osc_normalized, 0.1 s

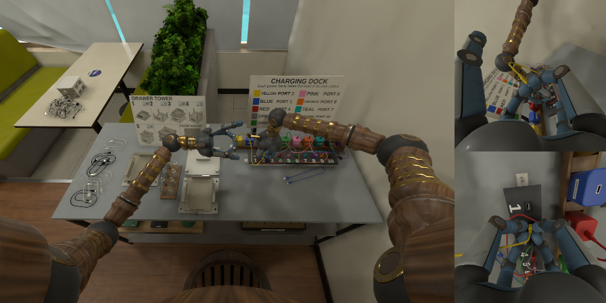R 689 -212 55, 0 4 -100, 63 -78 -3, 16, tips 0 -20 176, 17 1 177, 1 16 176, -15 -1 176. L 593 -47 281, 0 -100 0, -100 0 0, 0, tips 0 8 161, 116 0 177, 0 -8 161, -116 0 177. Base. Head 0 54. Camera 112 -1 886, 58 0 -81, 0 -100 0

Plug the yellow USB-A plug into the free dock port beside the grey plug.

[0.000, 0.000, 0.000, 0.000, 0.000, 0.000, 0.42, 0.000, -0.010, -0.005, 0.015, -0.006, -0.005, -0.003, 0.018, -0.003, -0.030, 0.000, -0.002, -0.002, 0.002, 0.001, 0.000, 0.000, 0.000, 1.00, 0.000, 0.000, 0.000, 0.000, 0.000, 0.000, 0.000, 0.000, 0.000, 0.000, 0.000, 0.000, 0.000, 0.000, 0.000, 0.000, 0.000]
